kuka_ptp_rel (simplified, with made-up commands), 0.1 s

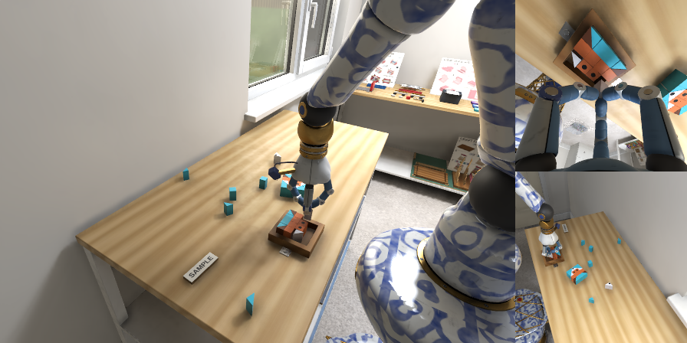R joints -41 28 -55 131 33 42 37, 377 -41 73, -7 -1 -100, 27 -96 -1, 7, tips 0 -13 132, 10 5 132, -10 6 133. Torso joints 510. Base. Camera 247 479 489, 40 -75 -52, -87 -50 5

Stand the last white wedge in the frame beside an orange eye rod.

PTP_REL {A1 0.59, A2 0.80, A3 1.06, A4 -0.09, A5 1.01, A6 -0.56, A7 -0.40}
GRIP(5.1)
